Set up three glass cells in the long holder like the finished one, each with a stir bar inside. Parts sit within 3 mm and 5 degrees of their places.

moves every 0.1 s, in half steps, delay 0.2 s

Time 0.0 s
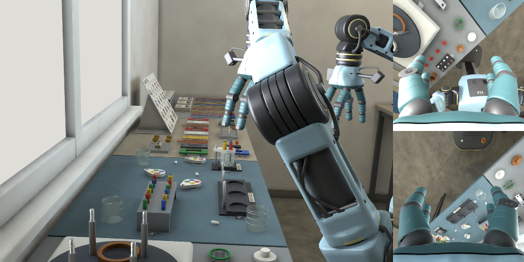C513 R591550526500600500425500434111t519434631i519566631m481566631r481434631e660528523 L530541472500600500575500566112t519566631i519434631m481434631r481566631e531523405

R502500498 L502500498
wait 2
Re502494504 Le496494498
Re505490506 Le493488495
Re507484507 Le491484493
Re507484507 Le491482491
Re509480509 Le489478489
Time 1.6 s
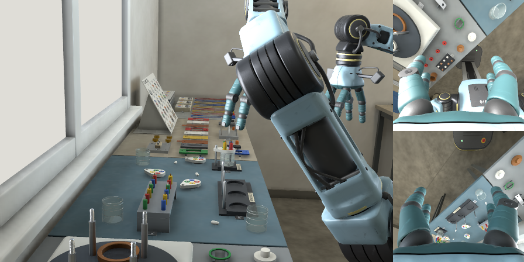C513 R591550526500600500425500434111t519434631i519566631m481566631r481434631e664519527 L530541472500600500575500566112t519566631i519434631m481434631r481566631e526513401

Re509464513 Le485462491
R502500498e507464513 L502500498e485462491
Re507462511 Le485462493
Re507462511 Le485462493
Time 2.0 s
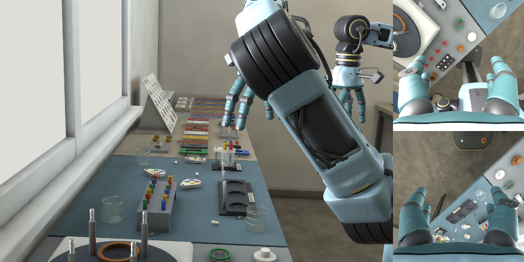C513 R591550526500600500425500434111t519434631i519566631m481566631r481434631e666512529 L530541472500600500575500566112t519566631i519434631m481434631r481566631e524506399

Re505462512 Le487460495
Re503462512 Le487460495
Re503462512 Le488460497
Re503462512 Le488460497
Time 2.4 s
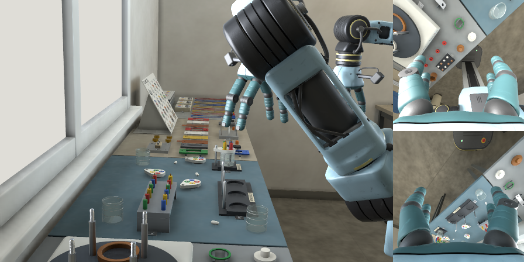C513 R591550526500600500425500434111t519434631i519566631m481566631r481434631e667506531 L530541472500600500575500566112t519566631i519434631m481434631r481566631e521499397

R502498498e501462512 L502498498e488460499
Re501462512 Le488460499
Re499462510 Le488460501
Re499462510 L502498498e490460501
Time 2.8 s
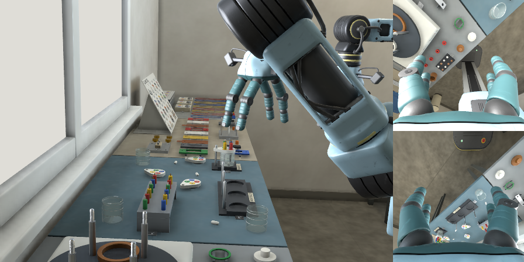C513 R591550526500600500425500434111t519434631i519566631m481566631r481434631e667499533 L530541472500600500575500566112t519566631i519434631m481434631r481566631e519492397

Re497466510 Le490462501
Re497470508 Le492468503
Re497476506 Le494474503
R502496498e498480504 L502498498e494480503
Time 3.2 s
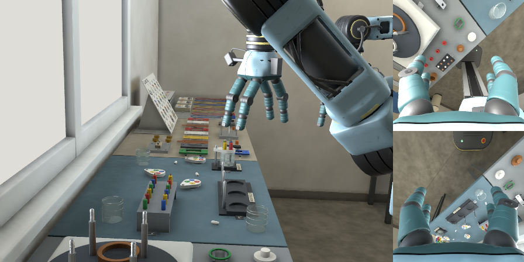C513 R591550526500600500425500434111t519434631i519566631m481566631r481434631e667493534 L530541472500600500575500566112t519566631i519434631m481434631r481566631e517485397

Re498484504 Le496484502
hold
hold
hold
